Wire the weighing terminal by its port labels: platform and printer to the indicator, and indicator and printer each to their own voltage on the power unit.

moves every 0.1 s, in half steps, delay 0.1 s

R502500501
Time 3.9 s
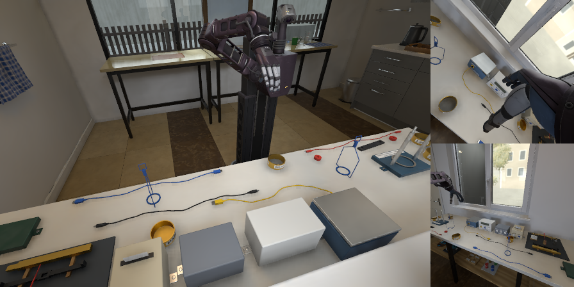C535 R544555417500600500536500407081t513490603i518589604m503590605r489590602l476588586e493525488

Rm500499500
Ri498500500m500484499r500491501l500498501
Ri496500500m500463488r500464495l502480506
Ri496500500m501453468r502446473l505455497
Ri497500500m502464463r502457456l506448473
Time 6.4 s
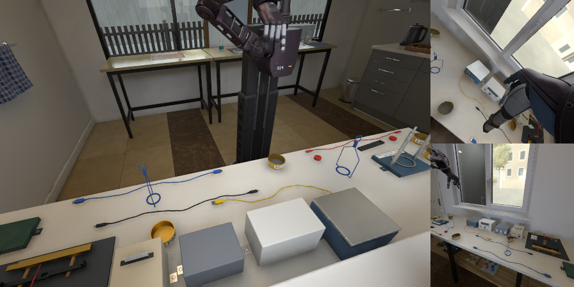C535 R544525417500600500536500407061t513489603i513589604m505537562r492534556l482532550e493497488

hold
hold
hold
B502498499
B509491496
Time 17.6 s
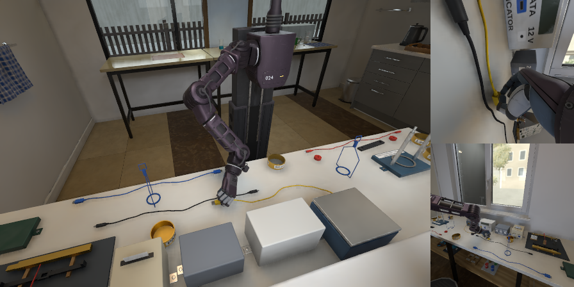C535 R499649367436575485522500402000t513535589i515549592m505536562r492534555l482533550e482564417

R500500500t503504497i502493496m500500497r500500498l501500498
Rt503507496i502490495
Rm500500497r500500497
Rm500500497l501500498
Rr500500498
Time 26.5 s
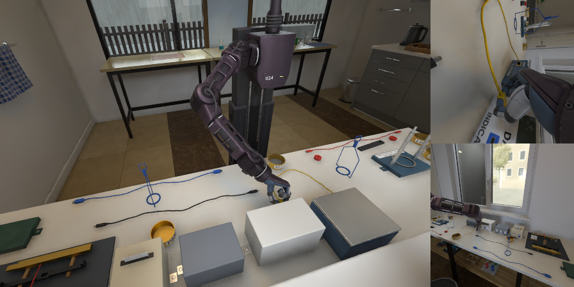C535 R554643358514577437597502525005t514526591i516550591m505537555r492536549l482535544e489565413

R502498501
Rm500500501r500499501
Rt501504499
R503498500500500497500t501504498
R502498497501498496500m500500499r500501499l500501500
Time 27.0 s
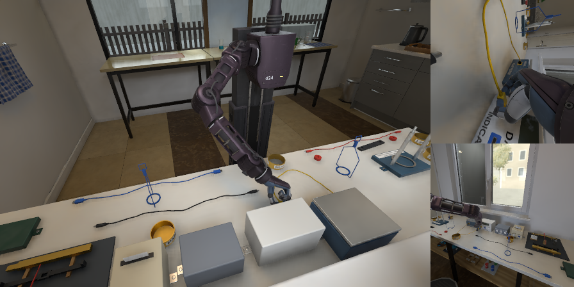C535 R554643357514576437597503525005t514526591i516550591m505537556r492535550l482534545e490566413

R502498497
R503498495i500495498l500501499
R503498495
R503498495
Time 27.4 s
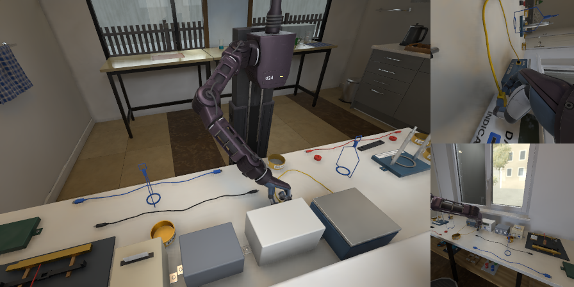C535 R555643356516576438597500526005t514526590i515550591m505537555r492536549l482535545e490567413

R503498495
R503498492t500505499i501495497m500500499
Rt499506499i501494497r499500499
Rt499507498i501493497m500500498l500500499
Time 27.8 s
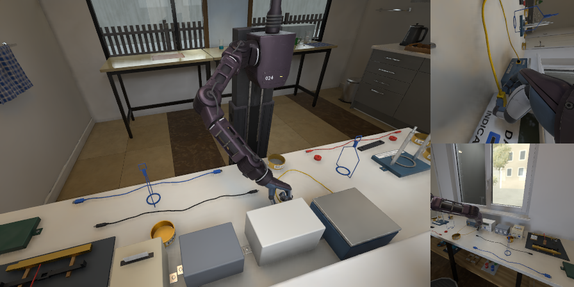C535 R555643355516576438597500526005t515526591i515549591m505537555r492536549l482535544e491567413

Rt499508497i501493496r500500498
Rt499509496i501492496
Rt500513494i502489493
Rt501521489i504483488m500500501r500500501
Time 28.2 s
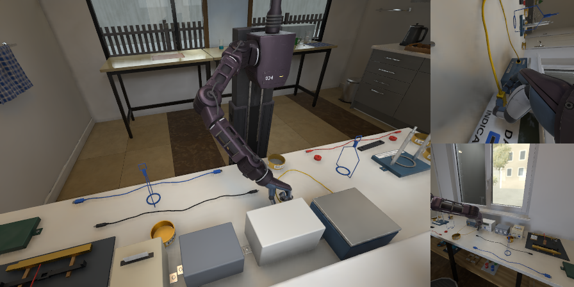C535 R555643355516576438597500526005t515526591i515549591m505537553r492536547l482535543e491567413

R501500496t503526483i505478482
Rt503524484i502479483m500501500r500501500
Rt503521488i503481487m500501499
Rt504523486i504479485
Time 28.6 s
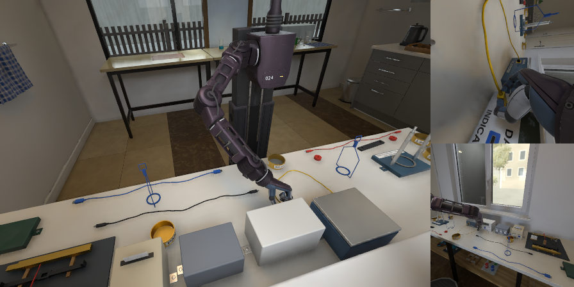C535 R555643354516576438597501526005t513527591i516550591m505538554r492536548l482535543e491568413

R501498496t504525483i504478482
R500500493t505526482i505477481
R501500488
hold
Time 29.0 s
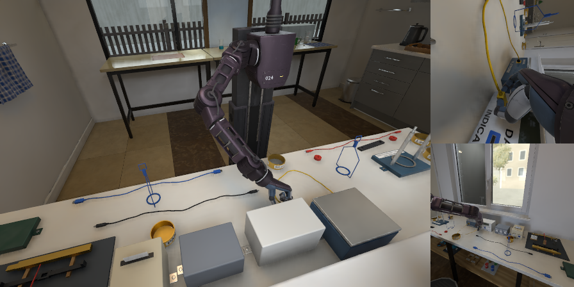C535 R555643354517577438596500526005t513527591i516550591m505538553r492537547l482535543e491568413

hold
hold
R502500487
R501500481
R502500480
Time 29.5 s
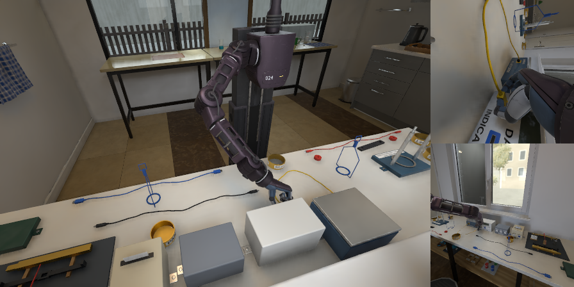C535 R555643353517576438596500526005t513527591i516550591m505538553r492537547l482535543e492568412

R502500480
R502500477
R502500477
hold
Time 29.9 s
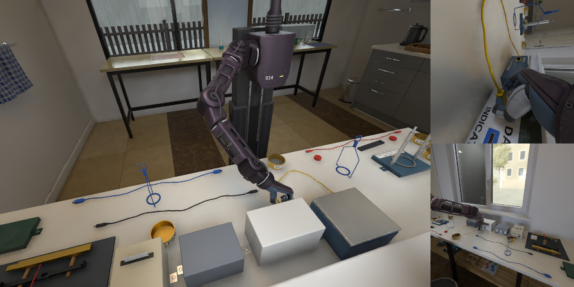C535 R556643351517576438596500527004t517527591i516550591m505538553r492537547l482535543e494569412

hold
R499502487500502500500
Rt501525483i506476479
R499500487
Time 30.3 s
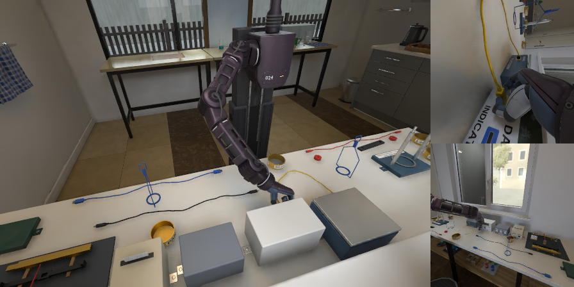C535 R556644351517576438596500527004t517528590i515551592m505538553r492537547l482535543e495569412

hold
hold
R499500494t500520488i504480485
R500498503500500500500t500507497i502492496
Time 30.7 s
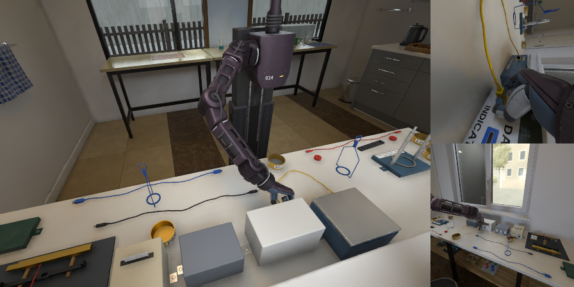C535 R556643350517576438596500527004t517528591i515551591m505538553r492537547l482535543e495569412

R499498504t500499500i500501500
Rt500497500i499503500
R501500506t500494500i499505500
R501500508t498492500i498508500m500499504r500498503l500500501
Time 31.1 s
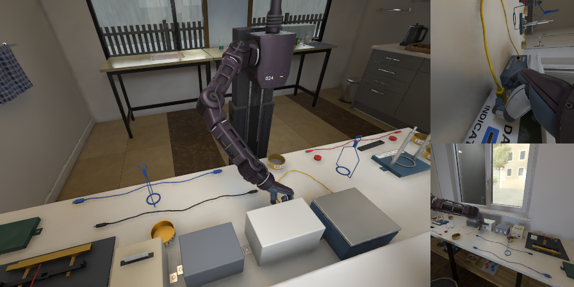C535 R556643351517576438596500527006t517526591i516552592m505538553r492537547l482535543e494569412

R498500516503500502500t498495500i499506500m500498506r500499503l501498504
R497500522506500502500m500499506r500499504l500499503
R497500525507500500500t499500500m500500505
R498500528506500502500m500500504l501499502
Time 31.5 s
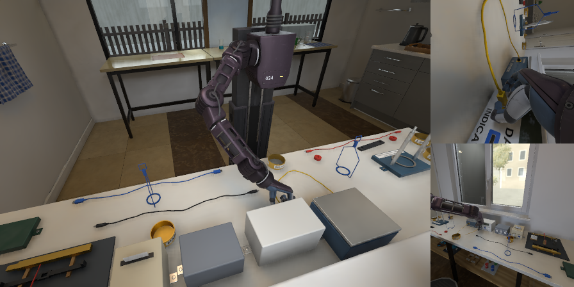C535 R555644353517578439596500527016t515520591i514559592m505536558r492535551l482533546e492567412

Ri500499500r500500502l501499503
R500500507502500501500
hold
Rr500500501l500500501
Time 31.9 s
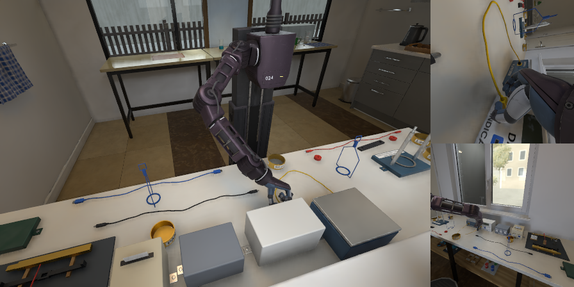C535 R555644357516580442596500527015t515520591i514559592m505536562r492535553l483532549e491566412

Rt500502500i500499500r500499502l500500501
R502496501t500504499i501496499
Rt500504500i501495500
R502496501503500500500t500504500i500495500
Ri500496500
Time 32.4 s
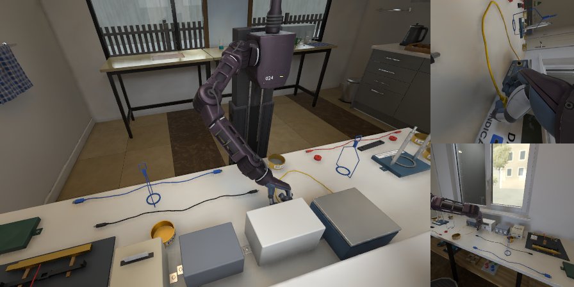C535 R555644357516580442596500527010t515523590i515555591m505536562r492534555l482532550e491565412

R500498503500500500500t500502500i500495500
R500500503t500502500i501495500
Rt500503500i501495500
Rt500503500i501495500
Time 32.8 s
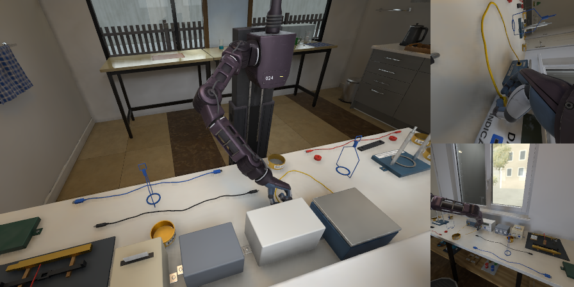C535 R555644357516580442596500527005t515526590i515550592m505536562r492534555l482532550e491565412

Rt500503500i500495500
Rt500503500i500495500
Rt500501500i499500500
Rt500505498i501495497m500500499
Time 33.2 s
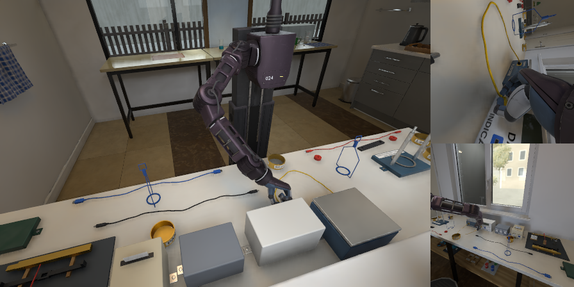C535 R555644357516580442596500527000t515529591i516545592m505536562r492534555l482532550e491565412

Rt501510495i502490494m500500497r500500497l500500498
R502498501t502513492i503487491
R504498498t501511494i502489493m500500497l501500498
R506498492t500508496i501492495m500500497r500500498l501501498
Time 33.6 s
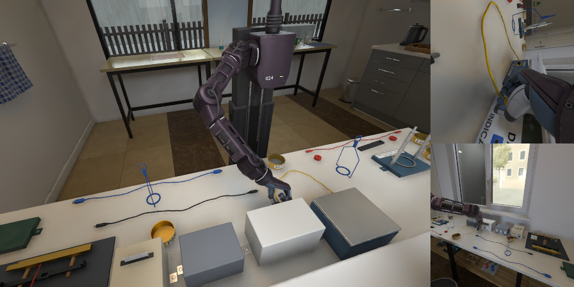C535 R555644357516580443596500527000t515530590i516544592m505537560r492534553l482533548e491565412

R505498489t500507497i501493496r500500498
R503498485t500508497i500492496m500500497r500500498l500500498
R505498482t500509496i499492495r499500498l500500498
R505500479t500510495i500490494m500500498r499500498
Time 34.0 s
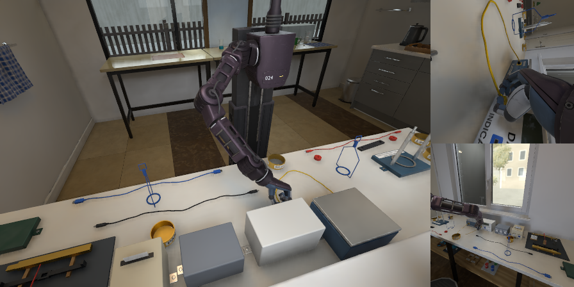C535 R555644356516580443596500527000t516530590i519543591m505537557r492534551l483533546e492566411

R506500475t500512495i501489493m500500498r500500498l500500498
R504498471t500512494i502488492r500501498l500501498
R504496471m500501498
hold
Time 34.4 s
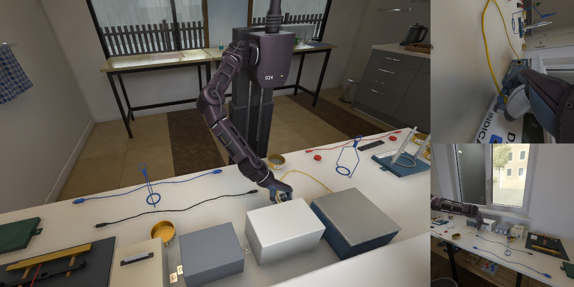C535 R556644355517580443596499528000t516530589i516543591m506537554r492534549l482533544e494567411

Rt500512495i502488493r500501499l500501499
hold
R504498481l500501500
R501498491500502500500t499507498i501495497m500500502r500500501l500500501
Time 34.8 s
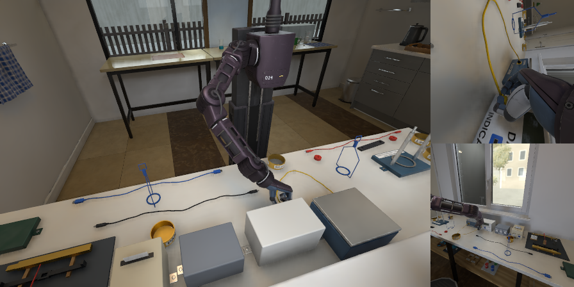C535 R556644355517580443596499528000t516530589i516543590m505538553r492535547l482535543e494567411

R502498501500500500500t498497502i499507500m500500505r500499503l500499503
R502498504t498490503i498514501m500498507r500498507l501498506
R502496504t499495501i498509501m500499507r500499504l500499504
R500476510503502500500t498491501i498509501
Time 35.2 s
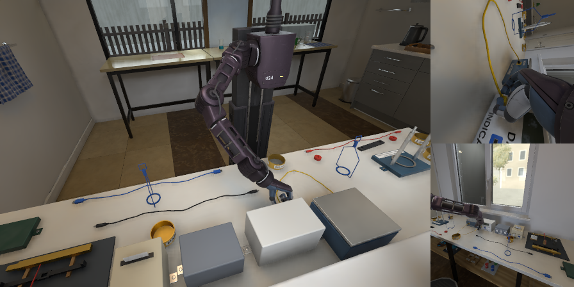C535 R556644355517580443596499528006t515526590i516553591m505536559r492534552l482533547e493566411

R497458518504506501500t498493500i499504500m500501503r500500502l500500501
R497456525516520502500t499496500
R498462528528534502500l500500501
R493468527532540503500t500501500r500500502l500500501
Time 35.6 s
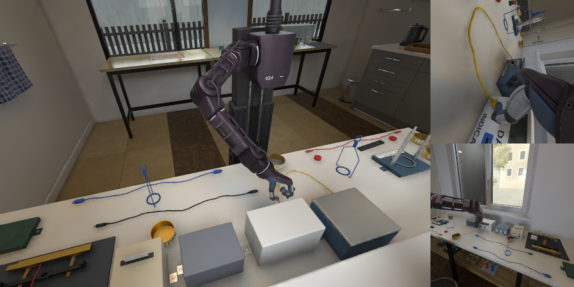C535 R555637359511585449598498518015t514520591i514558591m505537562r492534554l482533548e490557410

R486472527532544500500t500501500r500500501
R474482526525546493500l501499501
R467490526519546487500
R466496520518544478500
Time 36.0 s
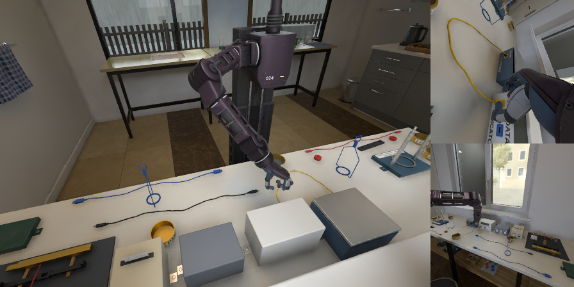C535 R550632365500594466599494484015t514520591i514558591m505537563r492534555l482533550e491544408

R470500515518540471500
R468504511519540469500
R463504511521538471500
R460504511524536470500
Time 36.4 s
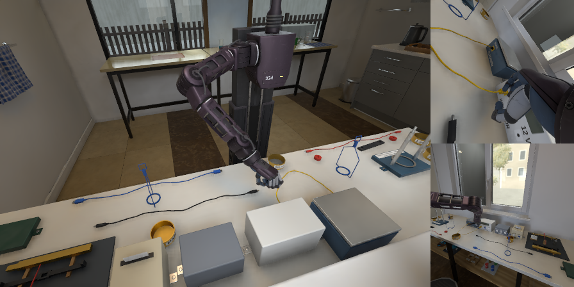C535 R543633368510597478586480453014t514521591i514558591m505537563r492534555l482532550e479550416

R460506511528536471500
R459508510531536473500
R460510508534534475500
R461510510537532479500
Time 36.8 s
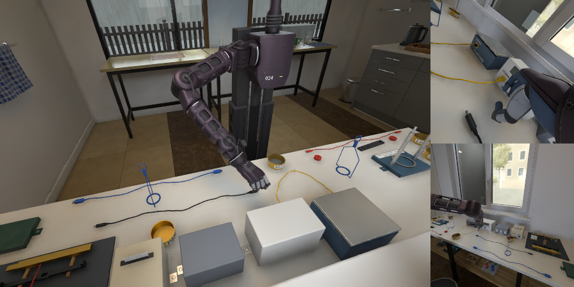C535 R535634371527596494565477428014t514521591i514558591m505537563r492534555l482532550e470555424

R463510511538532480500
R463508511537534482500
R461508510534534483500
R466508510527530482500
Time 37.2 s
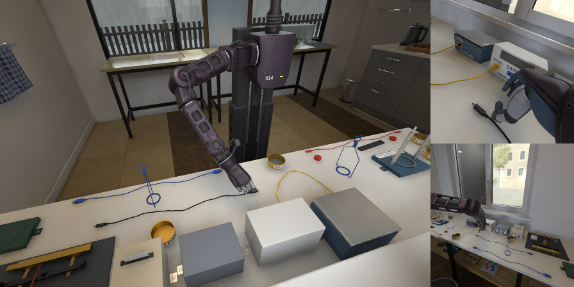C535 R527636373542590512543492410014t514521591i514558591m505537563r492534555l482532550e469553425

R473508508518526485500
R487504505510516492500
hold
R502498501
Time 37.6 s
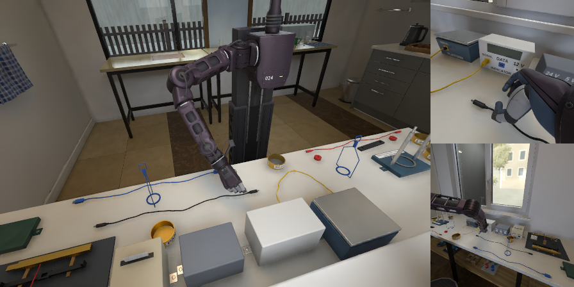C535 R522637374552584515528501404014t514521591i514558591m505537563r492534555l482532550e466553428

hold
R503502502
R519518508
R534534514498502499500
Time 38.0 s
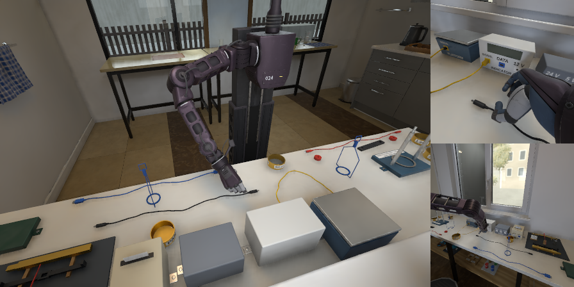C535 R522638375551584515528501404014t514521591i514558591m505537563r492534555l482532550e466553428

R543544518498504499500
R543546518499506502500
R534540514
R519532508
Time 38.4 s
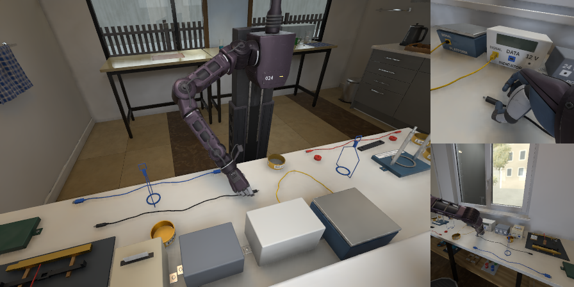C535 R531648378551585514525500403014t514521591i514558591m505537563r492534555l482532550e469567430

R509526504498502499500
R503522502
R500514503
R502504501
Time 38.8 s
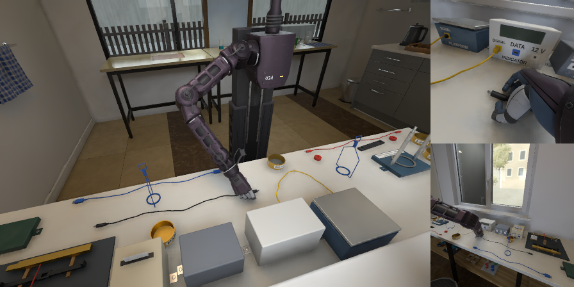C535 R533653379552584513524499403014t514521590i514558591m505537563r492534555l482532550e470572431

hold
hold
hold
Rt500504500i500495500
hold
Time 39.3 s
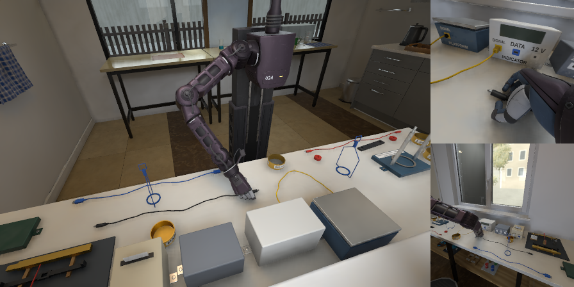C535 R532653379552584513524499403014t515521590i514558591m505537562r492534555l482532550e470572431

hold
Rt500503500i501496500
Ri500496501
Rt499498501i500496501
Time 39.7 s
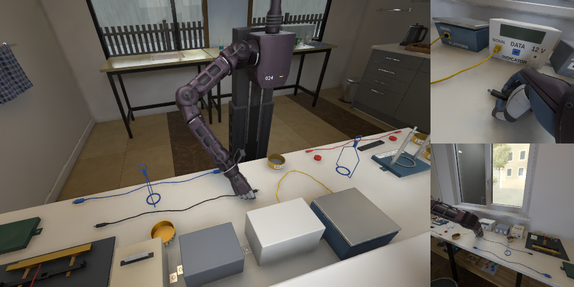C535 R533653379552584512524499403008t515525590i515553591m506537562r492534555l482532550e470572431

Rt499496500i500495500
Ri500495500
Ri500495500
Ri500495500
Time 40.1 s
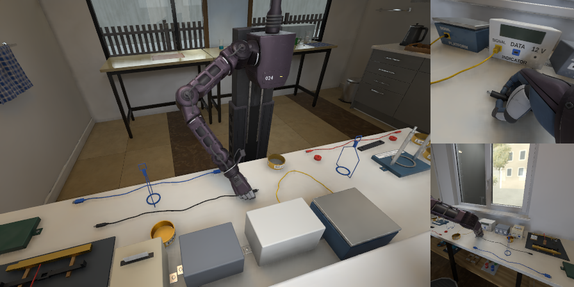C535 R533653379552584512524499403006t515523590i515547592m506537562r492534555l482532550e470572431

Ri501495500
Rt499501500i500499499
Rt500506499i501496497m500500498r500500498l500501499
Rt500510498i501493495m500500497l500500498
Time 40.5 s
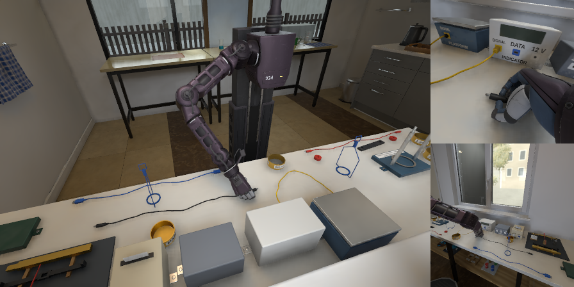C535 R533653379552584512524499403006t515522590i516544592m506537562r492534555l482532550e470572431

Rt501510497i502492495r500500497
Rt500509497i501491495m500500497l501500498
Rt500509496m500500497r500500498l501500498
R501498498r500500498
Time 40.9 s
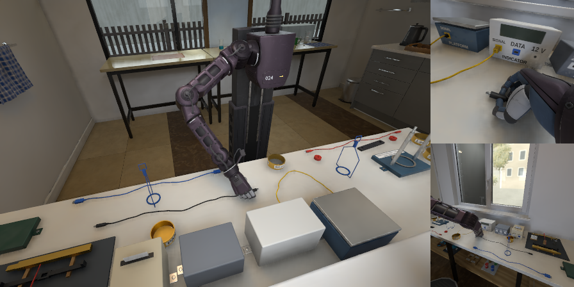C535 R533653379552584513524499403003t515525590i516544591m506537559r492534553l482533548e470572432

R500490500i502490494m500500497r500500498l500500498
R500478500502502501500t500507497i502491495r500500498l500500498
R496464499503512502500t500504498i501494497m500500498r500500498
R490454498508530503500t500503498m500500498r500501498l500501499e477476515
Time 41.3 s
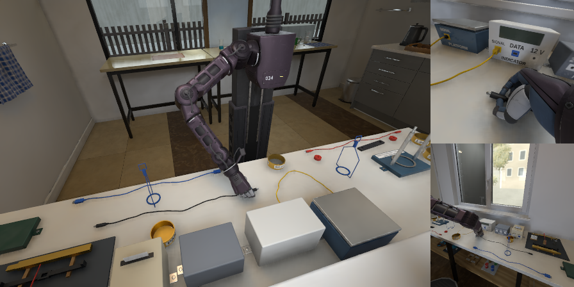C535 R532651379552585513524500403003t515526591i516544592m506537556r492533550l483533545e469570431

R480450493510542502500
R470450486512548504500
R463462486513548502500t500504498i501493496r499501499l500501499
R462474485513548499500t501505497i502492495m500501499
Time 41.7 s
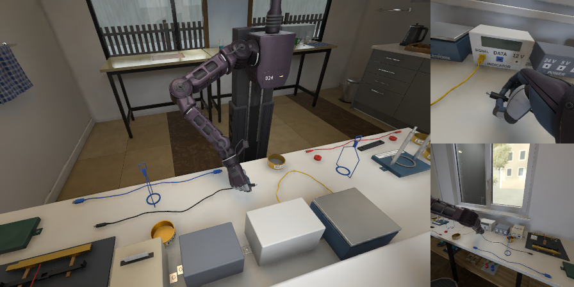C535 R527640376552585503491509401003t515526591i516545592m506537554r492534549l482534544e463564436

R462486485514548498500t501506496i502491494
R459490481514548498500t500503498i501494496r500501499l500501499
R457494482512548496500
R453498479512548496500m500500501r500501500
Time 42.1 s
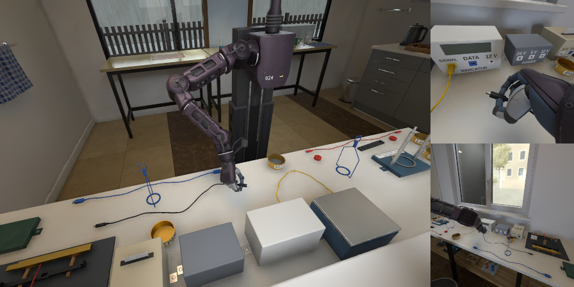C535 R519637372553585494462518409003t515526590i516545592m506538553r491535548l482535543e462563437

R453500479512548496500i501494497l500500501
R455500478512550496500
R459500478512548496500
R461502475512546496500
